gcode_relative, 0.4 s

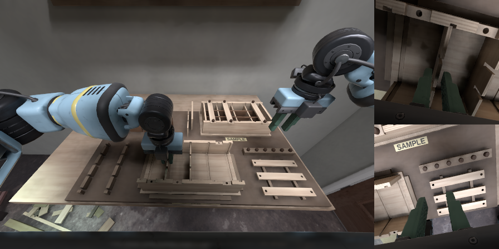R 439 -287 1090, 2 0 -100, -2 -100 0, 30. L 388 69 976, 0 1 -100, -1 -100 -1, 16. Base. Head 0 45. Camera 169 0 1368, 71 0 -71, 0 -100 0

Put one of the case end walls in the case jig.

T1 G91 G1 X52.5 Y77.4 Z-19.3 A-0.2 B-2.0 C0.0 S29.8
T2 G91 G1 X2.4 Y35.1 Z53.7 A0.0 B-0.1 C-3.5 S15.8
